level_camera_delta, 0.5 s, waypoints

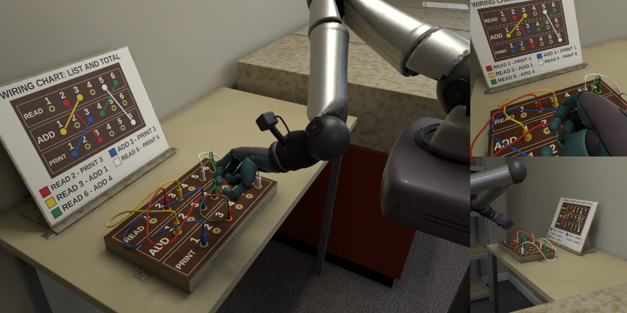R -29 450 601, -61 74 -28, -40 1 91, 10, tips 17 29 106, 17 65 108, 6 43 74, -10 40 66, -21 39 60. Base. Camera 612, 0 52 85, 100 0 0

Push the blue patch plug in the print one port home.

R500566478501546500501t500499501i501500500m500500499r500501499l500500500 B500500500
